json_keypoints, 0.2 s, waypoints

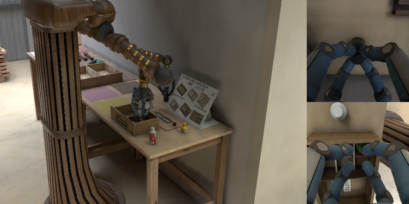R 348 -233 1004, -12 -5 -99, -71 71 5, 31, tips 0 -25 179, 26 0 179, 0 25 179, -26 0 179. L 809 144 916, 0 0 -100, -71 71 0, 19, tips 0 17 179, 19 0 178, 0 -21 179, -20 0 178. Base. Camera -843 -2199 2045, 50 77 -39, 84 -54 1
{"right": {"points": [362.5, -226.8, 1122.6, 366.1, -251.0, 1002.4, 330.2, -215.1, 1004.8], "thumb": [0.0, -25.3, 178.5], "index": [25.7, 0.0, 178.9], "middle": [0.3, 25.2, 178.5], "ring": [-25.6, 0.2, 178.6]}, "left": {"points": [809.1, 143.6, 1035.6, 795.2, 157.5, 915.6, 822.4, 130.1, 915.5], "thumb": [0.0, 17.4, 179.0], "index": [18.6, -0.1, 178.3], "middle": [-0.3, -20.8, 178.9], "ring": [-19.8, -0.2, 178.5]}, "base": [0.0, 0.0, 0.000]}

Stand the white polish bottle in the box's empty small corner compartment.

{"right": {"points": [364.8, -239.6, 1119.1, 373.1, -265.2, 998.8, 333.0, -225.1, 1000.9], "thumb": [0.0, -28.3, 178.5], "index": [28.7, 0.0, 178.9], "middle": [0.3, 28.1, 178.5], "ring": [-28.6, 0.2, 178.6]}, "left": {"points": [808.7, 143.3, 1036.1, 800.1, 152.0, 916.2, 817.0, 135.1, 916.1], "thumb": [0.0, 5.3, 172.6], "index": [2.8, -1.8, 169.9], "middle": [-1.6, -1.9, 168.8], "ring": [-2.5, 1.2, 169.3]}, "base": [0.0, -0.1, 0.000]}
